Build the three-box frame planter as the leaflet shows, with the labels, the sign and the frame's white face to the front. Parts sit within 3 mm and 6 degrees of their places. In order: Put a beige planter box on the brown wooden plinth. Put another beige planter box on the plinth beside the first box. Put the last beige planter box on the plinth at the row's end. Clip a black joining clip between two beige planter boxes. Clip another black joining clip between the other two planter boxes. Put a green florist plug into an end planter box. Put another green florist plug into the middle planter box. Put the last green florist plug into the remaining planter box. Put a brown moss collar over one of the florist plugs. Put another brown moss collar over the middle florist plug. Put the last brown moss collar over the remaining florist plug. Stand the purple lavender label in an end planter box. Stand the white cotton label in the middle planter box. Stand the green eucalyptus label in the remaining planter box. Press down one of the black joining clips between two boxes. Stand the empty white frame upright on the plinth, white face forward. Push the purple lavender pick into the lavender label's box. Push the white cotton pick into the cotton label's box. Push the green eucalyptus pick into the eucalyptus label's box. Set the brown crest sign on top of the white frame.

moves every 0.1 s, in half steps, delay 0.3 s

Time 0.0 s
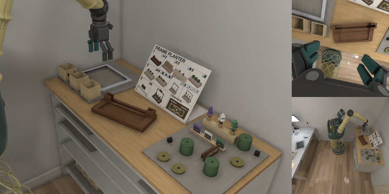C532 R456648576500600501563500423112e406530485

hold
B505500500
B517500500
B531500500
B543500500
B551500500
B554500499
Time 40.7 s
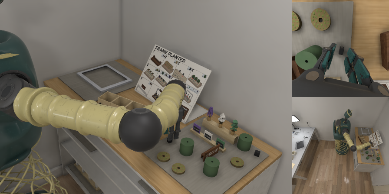C532 R542715517500600500460500592037e507625406

hold
R499498501
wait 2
R499510504500496500500
R497520506500492500500
R499526504
R500526503500498500500
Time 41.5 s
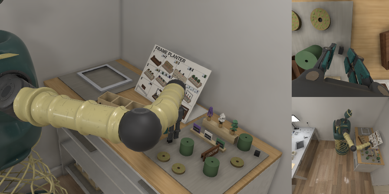C532 R542714517500600501460500592037e507625406

R499524501500498500500
R497520500
hold
R500502500
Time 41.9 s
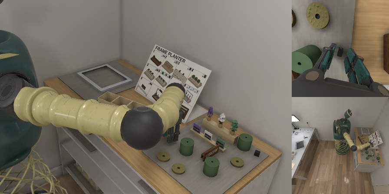C532 R542720518500600501456500590037e508625408

R500500500500500500470
hold
R499498501
hold
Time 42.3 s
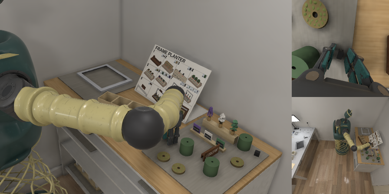C532 R542723518500600500456500590037e509625409

hold
hold
R500480500
R499456501
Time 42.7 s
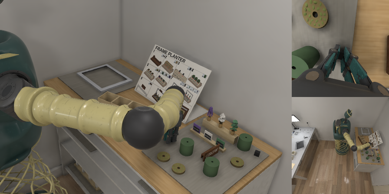C532 R542723518500600500456500590014e509625409

R497428503e490492484
R492412506500498500500
R469420523500492500500
R442440544499486501500
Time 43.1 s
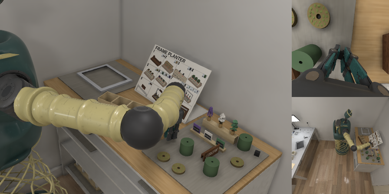C532 R542716518500600501456499590014e508624408

R425462558497482500500
R415476565500480500500e516464549
R414484564500480500500e517468554
R415486562501480501500e517464559
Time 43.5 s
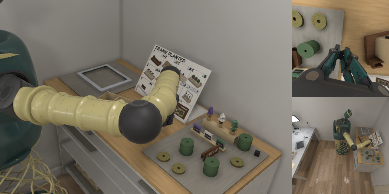C532 R534701524500600501449500586014e507620408

R415486565501480501500e516460564
R415486565501480501500e514462571
R414486564500480503500e514466576
R417486564500480503500e513464578
